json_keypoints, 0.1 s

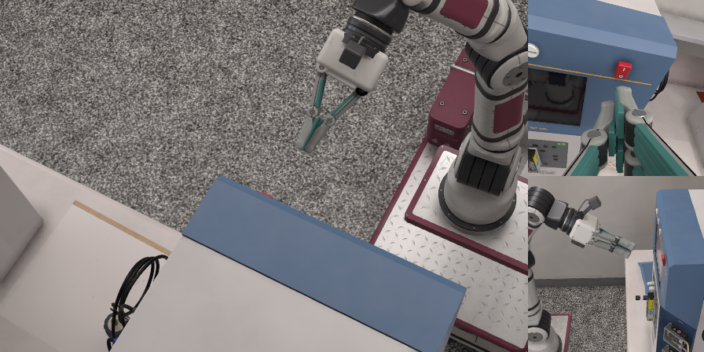R 697 -183 1591, 87 -12 -48, -1 -97 23, 0. Camera 1168 114 2576, -36 -29 -89, -48 87 -9
{"arm": {"points": [592.7, -169.0, 1648.1, 697.2, -173.5, 1588.4, 697.0, -193.0, 1592.9]}}

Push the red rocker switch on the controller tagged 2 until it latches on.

{"arm": {"points": [622.2, -176.6, 1629.3, 726.7, -181.2, 1569.6, 726.6, -200.7, 1574.3]}}
